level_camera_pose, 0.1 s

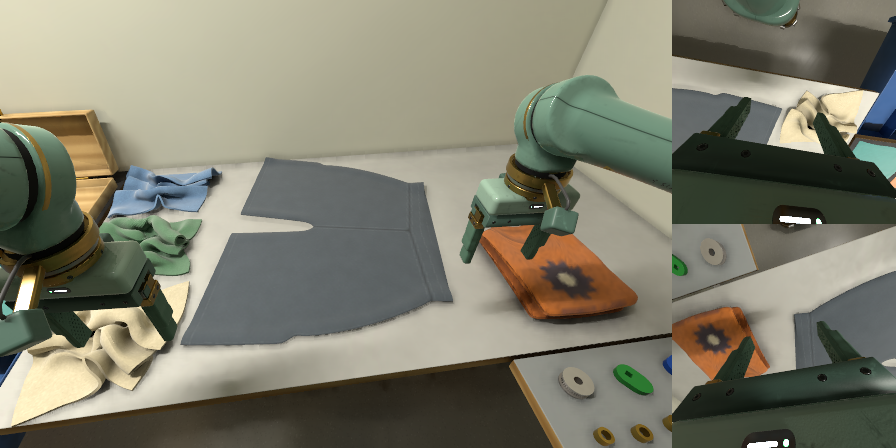R 246 351 336, 0 100 0, -100 0 -9, 88. L -244 335 195, 1 100 -1, -100 0 -8, 88. Base. Head -5 41. Camera 1317, 0 66 75, 100 0 0
R562588334500600500400500491088 L439584299501600499400500492088 B500500500 E500500

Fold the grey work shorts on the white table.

B515501491
